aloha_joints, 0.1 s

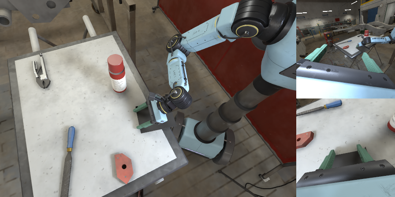R joints -20 36 4 125 -13 -85 -108, 335 -493 1049, 42 -66 -63, -84 -54 0, 68. L joints 23 30 -8 123 -79 65 -57, 398 94 1336, 19 -98 -7, -92 -15 -37, 110. Torso joints 503. Camera 577 -405 1714, -46 -11 -88, -33 94 6
[0.403, 0.525, -0.136, 2.147, -1.386, 1.130, -0.992, 1.00, -0.346, 0.630, 0.064, 2.181, -0.229, -1.491, -1.883, 0.62, 0.503]

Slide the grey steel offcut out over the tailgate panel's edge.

[0.405, 0.524, -0.138, 2.146, -1.388, 1.129, -0.990, 1.00, -0.355, 0.621, 0.055, 2.189, -0.224, -1.502, -1.880, 0.62, 0.503]
